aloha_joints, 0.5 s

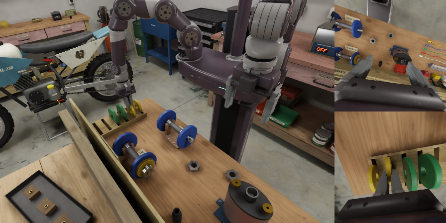R joints 38 44 25 101 29 15 29, 340 -373 919, 2 15 -99, 99 -11 0, 12. L joints 12 4 1 122 0 53 -12, 352 251 1221, 0 0 -100, 0 100 0, 94. Torso joints 843. Base. Camera 785 401 1554, -54 -57 -62, -70 71 -5
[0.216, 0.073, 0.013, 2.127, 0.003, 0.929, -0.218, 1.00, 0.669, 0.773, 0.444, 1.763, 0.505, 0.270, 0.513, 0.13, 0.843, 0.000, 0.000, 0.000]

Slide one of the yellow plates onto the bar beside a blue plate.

[0.216, 0.073, 0.014, 2.128, 0.004, 0.928, -0.218, 1.00, 0.653, 0.639, 0.374, 1.886, 0.362, 0.350, 0.620, 0.00, 0.843, 0.000, 0.000, 0.000]
